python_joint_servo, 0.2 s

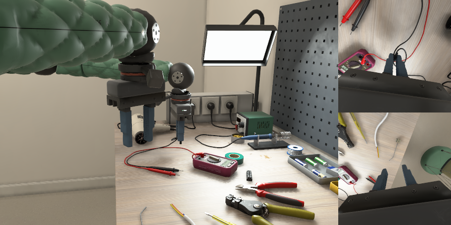R joints 95 29 -92 89 94 -91 120, 853 -52 195, 0 0 -100, -86 -51 0, 41. L joints 86 31 -92 59 89 -85 -153, 1022 297 68, 0 0 -100, 0 100 0, 9. Torso joints 611. Camera 810 -615 391, 18 95 -25, 98 -19 0
right.servo_j([1.657, 0.501, -1.597, 1.557, 1.638, -1.580, 2.092])
right.gripper.move(0.041)
left.servo_j([1.507, 0.546, -1.598, 1.021, 1.549, -1.480, -2.668])
left.gripper.move(0.009)
torso.move(0.611)

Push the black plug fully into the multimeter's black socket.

right.servo_j([1.658, 0.500, -1.596, 1.556, 1.639, -1.581, 2.092])
left.servo_j([1.516, 0.510, -1.592, 1.014, 1.550, -1.495, -2.327])
left.gripper.move(0.000)
torso.move(0.610)
